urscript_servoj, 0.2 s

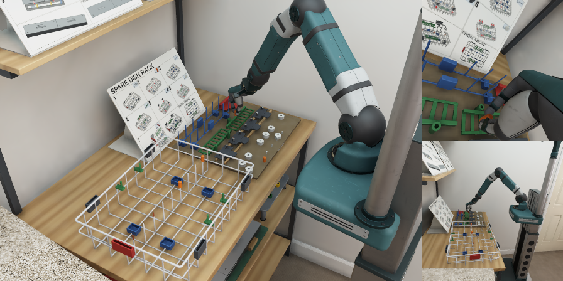R joints 25 45 105 -8 0, 604 -236 106, 1 -1 -100, 91 -42 2, 1, tips 15 35 124, 16 56 125, 7 45 62. Torso joints 751. Base. Camera -190 963 998, 49 -65 -58, -79 -61 0
servoj([0.4347, 0.7789, 1.8356, -0.1340, -0.0062])
rq_move(252)
set_thumb([0.015, 0.035, 0.124])
set_index([0.016, 0.056, 0.125])
set_middle([0.007, 0.045, 0.062])
set_torso([0.751])
set_base([0.000, 0.000, 0.0000])

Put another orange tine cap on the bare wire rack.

servoj([0.3746, 0.6703, 2.0117, -0.1927, -0.0009])
rq_move(255)
set_thumb([0.016, 0.042, 0.122])
set_index([0.017, 0.050, 0.123])
set_base([0.000, 0.000, 0.0003])
